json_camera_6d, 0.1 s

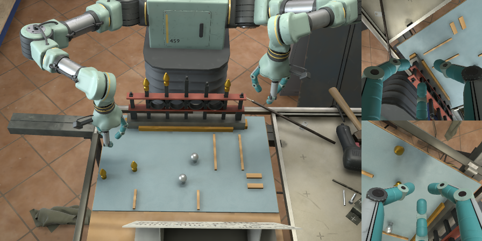R -221 55 1309, -1 63 77, 5 -77 63, 25, tips 0 -22 146, 17 10 145, -17 10 145. L 268 -86 1246, 0 63 78, -5 77 -63, 46, tips 0 31 147, 27 -15 147, -27 -15 146. Base. Camera 1186, 0 -64 -77
{"right": {"position": [-0.221, 0.055, 1.309], "rotation": [-0.999, -0.044, 0.028, 0.052, -0.772, 0.633], "gripper": 0.025, "thumb": [0.000, -0.022, 0.146], "index": [0.017, 0.010, 0.145], "middle": [-0.017, 0.010, 0.145]}, "left": {"position": [0.268, -0.086, 1.246], "rotation": [0.999, 0.035, -0.031, -0.047, 0.774, -0.631], "gripper": 0.046, "thumb": [0.000, 0.031, 0.147], "index": [0.027, -0.015, 0.147], "middle": [-0.027, -0.015, 0.146]}, "base": [0.000, 0.000, 0.000]}

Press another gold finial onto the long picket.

{"right": {"position": [-0.169, 0.099, 1.310], "rotation": [-1.000, -0.022, 0.013, 0.025, -0.768, 0.639], "gripper": 0.032, "thumb": [0.000, -0.024, 0.147], "index": [0.020, 0.012, 0.147], "middle": [-0.021, 0.012, 0.146]}, "left": {"position": [0.323, -0.056, 1.227], "rotation": [0.998, 0.051, -0.037, -0.063, 0.770, -0.635], "gripper": 0.046, "thumb": [0.000, 0.031, 0.147], "index": [0.027, -0.015, 0.147], "middle": [-0.027, -0.015, 0.146]}, "base": [0.000, 0.000, 0.000]}
